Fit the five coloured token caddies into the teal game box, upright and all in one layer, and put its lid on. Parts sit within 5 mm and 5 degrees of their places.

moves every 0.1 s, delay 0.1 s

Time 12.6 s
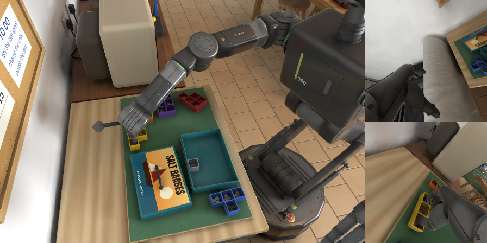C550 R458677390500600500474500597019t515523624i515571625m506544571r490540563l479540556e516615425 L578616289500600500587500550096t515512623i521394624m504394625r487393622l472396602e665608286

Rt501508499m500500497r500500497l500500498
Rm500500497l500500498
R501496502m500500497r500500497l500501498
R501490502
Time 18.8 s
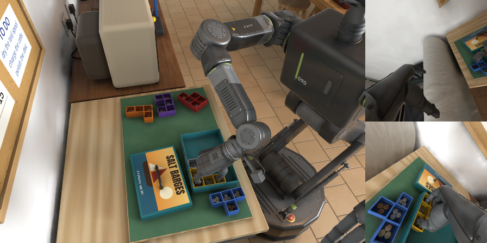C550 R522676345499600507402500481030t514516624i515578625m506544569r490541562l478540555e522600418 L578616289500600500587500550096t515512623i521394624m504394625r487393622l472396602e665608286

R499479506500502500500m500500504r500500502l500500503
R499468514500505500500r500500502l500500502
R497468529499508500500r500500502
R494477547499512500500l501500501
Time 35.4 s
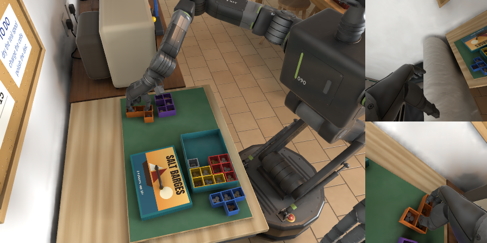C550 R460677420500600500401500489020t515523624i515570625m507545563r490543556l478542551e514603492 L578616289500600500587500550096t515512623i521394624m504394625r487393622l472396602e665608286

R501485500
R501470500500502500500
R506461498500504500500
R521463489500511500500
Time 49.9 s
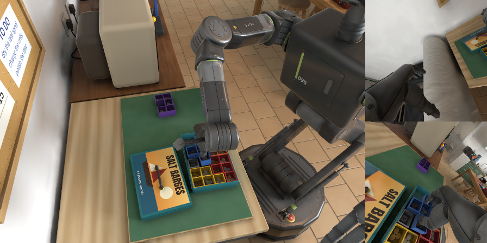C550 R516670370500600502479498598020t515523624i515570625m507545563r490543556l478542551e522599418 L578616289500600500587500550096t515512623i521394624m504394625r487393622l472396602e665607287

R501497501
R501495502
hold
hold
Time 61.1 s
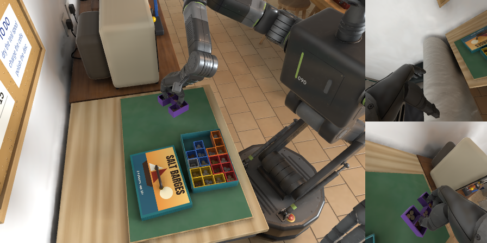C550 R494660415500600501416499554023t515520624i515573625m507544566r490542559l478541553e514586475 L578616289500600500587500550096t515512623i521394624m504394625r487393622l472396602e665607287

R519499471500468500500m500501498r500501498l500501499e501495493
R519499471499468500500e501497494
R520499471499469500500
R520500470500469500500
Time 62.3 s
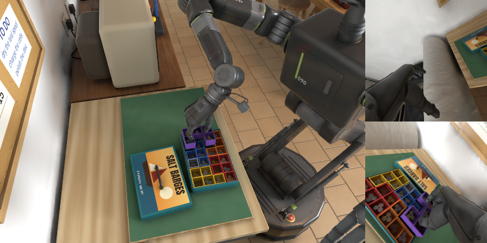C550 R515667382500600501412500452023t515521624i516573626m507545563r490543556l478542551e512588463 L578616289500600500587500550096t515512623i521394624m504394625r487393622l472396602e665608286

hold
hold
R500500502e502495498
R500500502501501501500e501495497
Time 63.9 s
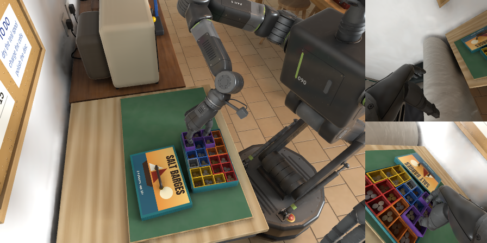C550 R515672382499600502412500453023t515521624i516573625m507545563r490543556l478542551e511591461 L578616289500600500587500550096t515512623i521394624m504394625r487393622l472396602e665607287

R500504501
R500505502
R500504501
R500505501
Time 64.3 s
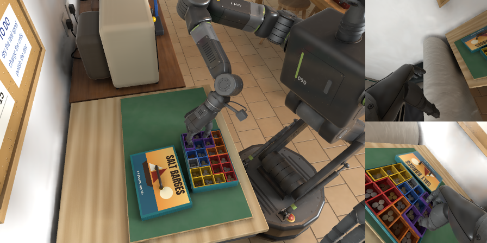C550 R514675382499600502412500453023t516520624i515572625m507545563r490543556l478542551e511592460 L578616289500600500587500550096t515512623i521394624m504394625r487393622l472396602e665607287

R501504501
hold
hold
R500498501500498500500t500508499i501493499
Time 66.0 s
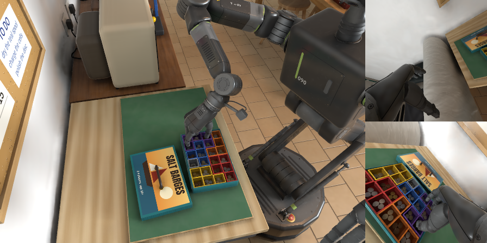C550 R514673382499600502413500451042t515508625i515586626m507544573r490541564l478540556e511592461 L578616289500600500587500550096t515512623i521394624m504394625r487393622l472396602e665607287

R479465483502504495500t500485499i501513499
R465473469503506493500i501508499r500500501l501500501
R455484460503507491500i500504499r500500501l501499502e502501466
R452493457503508490500m499500501e502508455
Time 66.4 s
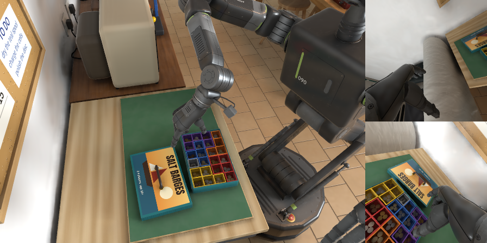C550 R504661373507600505410508457068t515491624i515603625m507544574r490540565l478540558e512586458 L578616289500600500587500550096t515512623i521394624m504394625r487393622l472396602e665607287

R453497458503508490500e502518454
R457499463502508491500e504521452
R462501467502507493500e508524453
R466504472501505495500e510525453
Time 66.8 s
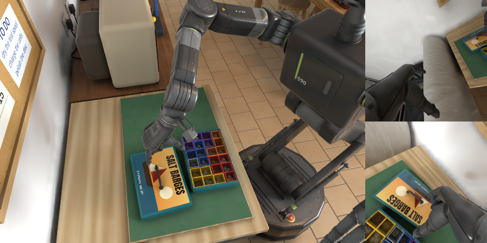C550 R484660354523597509408525469068t515490624i515602625m506544574r490540566l479539559e515595435 L578616289500600500587500550096t515512623i521394624m504394625r487393622l472396602e665608286

R471509475501504496500
R476513480501503497500
R486514488500502498500
R493513496
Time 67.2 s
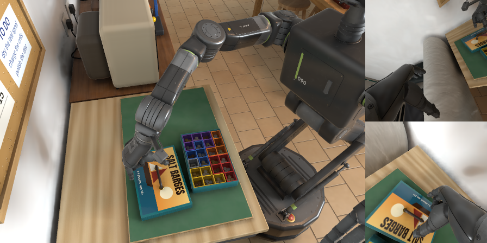C550 R475664346529595509409531473068t515490624i515602625m506544574r490540566l479539559e519603421 L578616289500600500587500550096t515512623i521394624m504394625r487393622l472396602e665607287

R497507501500501501500
hold
R501500501
hold
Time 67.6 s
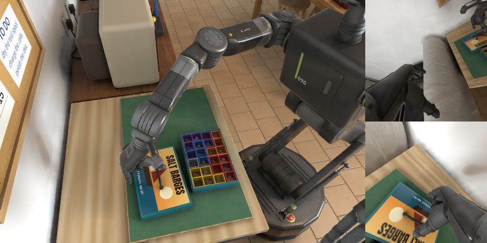C550 R474667345529595509408531474068t515490624i515602625m506544574r490540566l479539559e521607417 L578616289500600500587500550096t515512623i521394624m504394625r487393622l472396602e665607287

hold
hold
R500502502
R500506502
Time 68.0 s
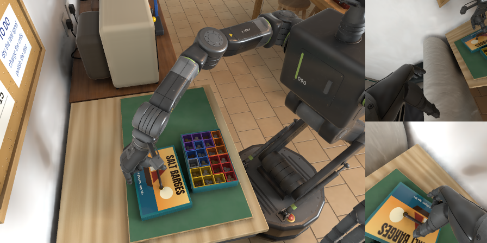C550 R474667345529595509408530474068t515490624i515602625m506544574r490540566l479539559e521607417 L578616289500600500587500550096t515512623i521394624m504394625r487393622l472396602e665607287

R501513502
R501516501t500505501i500498501
R501515501t500508501i500492501
R501510501i500490500
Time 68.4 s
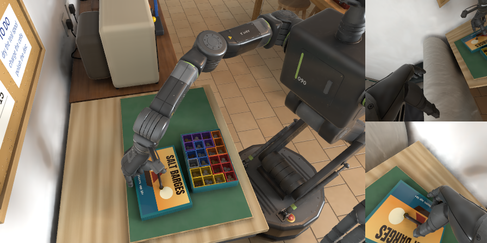C550 R474674345529595509408531474061t515495625i515598626m506544574r490540566l479539559e521610417 L578616289500600500587500550096t515512623i521394624m504394625r487393622l472396602e665607287

Rt500505500i500497500
R501500502t500499500i500502500
Rt500504501i500497501m501500499r500500499
Rt500509501i500491501m501500497r500500497l500500497
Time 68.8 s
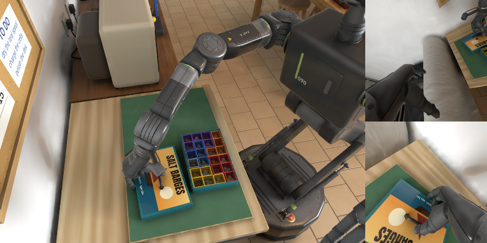C550 R474675345529595509408530474058t515497625i515596626m506544574r490540566l479539559e521611417 L578616289500600500587500550096t515512623i521394624m504394625r487393622l472396602e665607287

R500499501l501500497
Rm500500497r500500497
Rm500500497r500500497l501501498
Rm500500497l500500498
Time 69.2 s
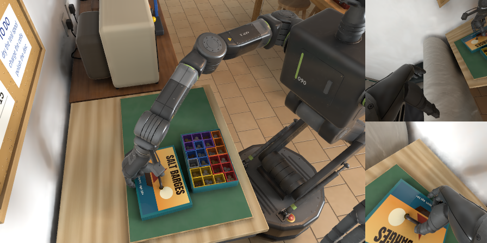C550 R474675345529595509408530474055t515499625i515594626m507544570r490540562l479540556e521611417 L578616289500600500587500550096t515512623i521394624m504394625r487393622l472396602e665607287

Rm500500497r500500497l500500498
Rm500500497r500500497l500500498
hold
R501495502i501493501m500500497r500501497l500501498
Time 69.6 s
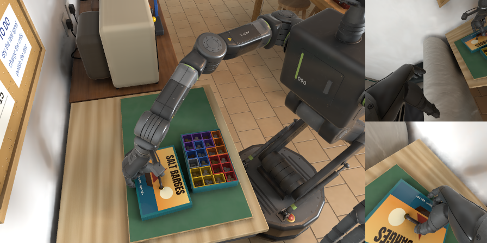C550 R474675345529595509408530474055t515499625i515594626m507544567r490540559l479540553e521611417 L578616289500600500587500550096t515512623i521394624m504394625r487393622l472396602e665607287

R501489502
R502476502m500500497l500501498
R506462504m500501498r499501499l500501499
R516462509500501500500
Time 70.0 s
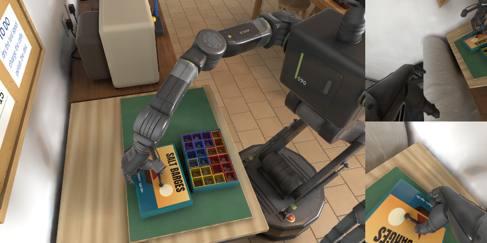C550 R475669345529595509408530474055t515499625i515594626m507544564r490541557l478541551e520608418 L578616289500600500587500550096t515512623i521394624m504394625r487393622l472396602e665607287

R529477516500502500500
R538491521500502499500r500502499
R545497525500503499500
R554498528500504499500
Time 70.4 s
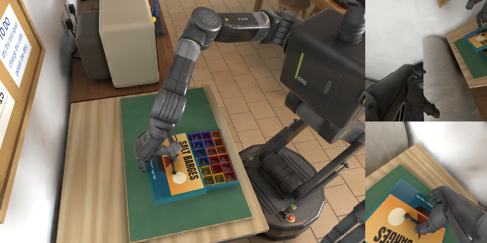C550 R487661351529595508408530476055t515499625i515594626m507545563r490543556l478542551e516597429 L578616289500600500587500550096t515512623i521394624m504394625r487393622l472396602e665607287

R558501530500504500500e497477529
R554503528501503499500
R541507522501502499500
R524510513
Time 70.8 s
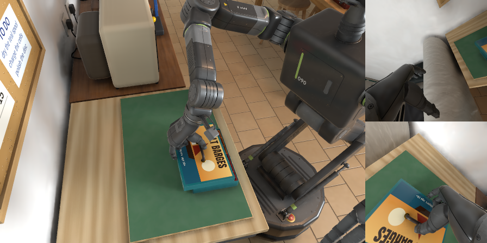C550 R509662362529596506406529481055t515499625i515594626m507545563r490543556l478542551e515588441 L578616289500600500587500550096t515512623i521394624m504394625r487393622l472396602e665608287

R511509507
hold
R501500501
R501499501
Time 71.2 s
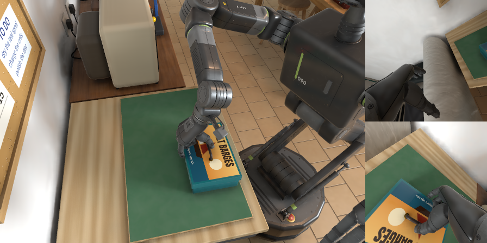C550 R513665364529595506406530481055t515499625i515594626m507545563r490543556l478542551e514588443 L578616289500600500587500550096t515512623i521394624m504394625r487393622l472396602e665608286

hold
hold
hold
R500499501500501500500
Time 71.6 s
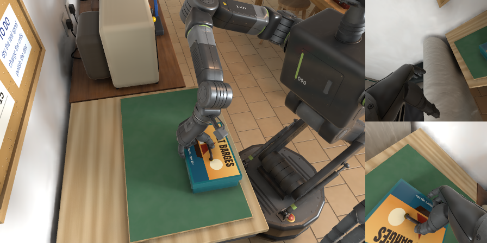C550 R513665364529595506406530481055t515499625i515594626m507545563r490543556l478542551e514588443 L578616289500600500587500550096t515512623i521394624m504394625r487393622l472396602e665608286

R501500501501501499500
R501501501t501507501i499492501
hold
R500501501
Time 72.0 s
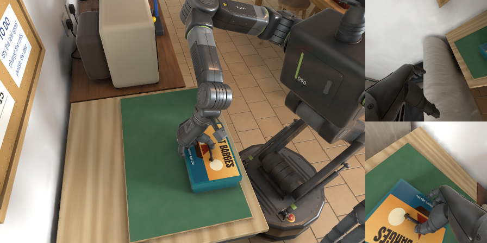C550 R513665364530595507407531482055t516499625i514594626m507545563r490543556l478542551e514589442 L578616289500600500587500550096t515512623i521394624m504394625r487393622l472396602e665608286

R500502501
R501504501
R501504501
R501505501
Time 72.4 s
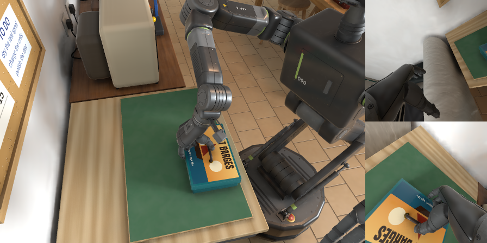C550 R513667364530595507407531482056t516499625i514594626m507545563r490543556l478542551e514589442 L578616289500600500587500550096t515512623i521394624m504394625r487393622l472396602e665608286

R500498501
R500498502
hold
Rt499508501i501492501
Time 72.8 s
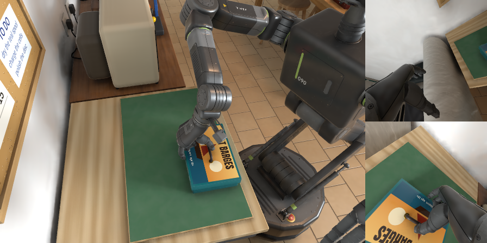C550 R513667364530595507407531482056t516499625i514594626m507545563r490543556l478542551e514590442 L578616289500600500587500550096t515512623i521394624m504394625r487393622l472396602e665608286

hold
hold
R501495501
R501491501
R500492501
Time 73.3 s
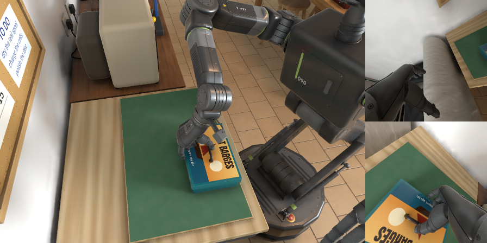C550 R513666364530595507407531482056t515499625i515594626m507545563r490543556l478542551e514589442 L578616289500600500587500550096t515512623i521394624m504394625r487393622l472396602e665608286

hold
R500498501500501500500
hold
hold
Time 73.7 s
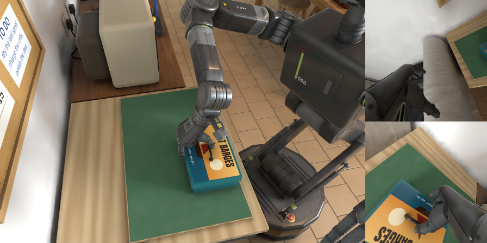C550 R513665364530595507406531483056t515499625i515594626m507545563r490543556l478542551e514589442 L578616289500600500587500550096t515512623i521394624m504394625r487393622l472396602e665608286

hold
R501499502500499500500
R501500501
R500500501
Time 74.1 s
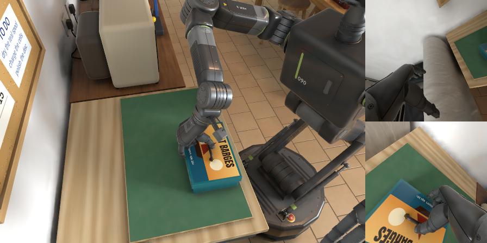C550 R513665364530595507407531482056t515499625i515594626m507545563r490543556l478542551e514589442 L578616289500600500587500550096t515512623i521394624m504394625r487393622l472396602e665608286

R500501501
R500502501
R500503501
R500504501
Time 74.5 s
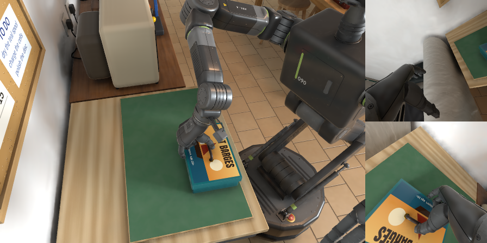C550 R513665364530595507407531482056t515499625i515594626m507545563r490543556l478542551e514589442 L578616289500600500587500550096t515512623i521394624m504394625r487393622l472396602e665608286

R500504502
R501505502
R501505501
R501505501
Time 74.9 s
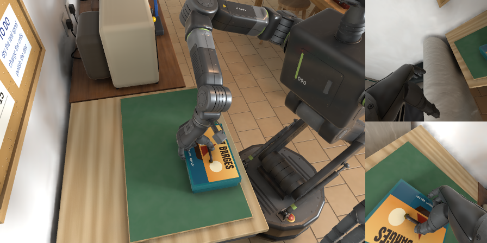C550 R513668364530595507407531482055t515499625i515594626m507545563r490543556l478542551e514591441 L578616289500600500587500550096t515512623i521394624m504394625r487393622l472396602e665608286

R500504501
R500504501
R500504501
R501504501
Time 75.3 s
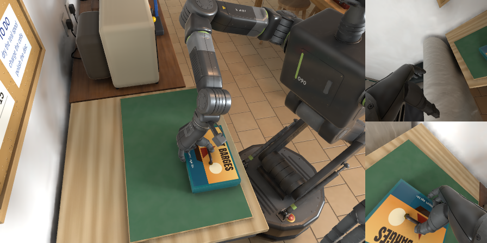C550 R513670364530595507407531482055t515499625i515594626m507545563r490543556l478542551e514591441 L578616289500600500587500550096t515512623i521394624m504394625r487393622l472396602e665608286

R501504501
R501503501
hold
hold
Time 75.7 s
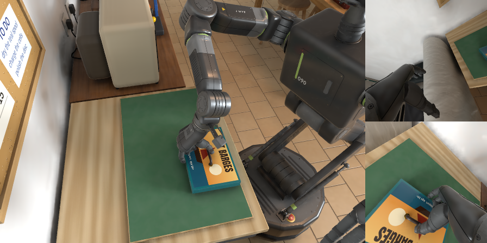C550 R513672364530595507406531482056t515499625i515594626m507545563r490543556l478542551e513592441 L578616289500600500587500550096t515512623i521394624m504394625r487393622l472396602e665607286

Rt500504500i500496500
R500499502t500499500i500499500
Ri500501500
R500498501t500499500i500502500
Rt500498500i500502500
Rt500497500i500502500
Rt500495499i500505499m500499504r500498504l501498502
Rt500496499i500505499m500499506l501498503
Rt500497499m500500506r500498507l500498505
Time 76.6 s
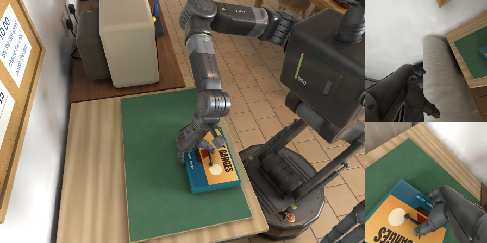C550 R513672364530595507407531482063t515494624i514599625m507545564r490543557l478541552e513592441 L578616289500600500587500550096t515512623i521394624m504394625r487393622l472396602e665608286

Ri501502500m500500506l500499504
Ri501501500m500499505r500500504
Rt500499500m500499504r500500502l501500502
Rr500500502
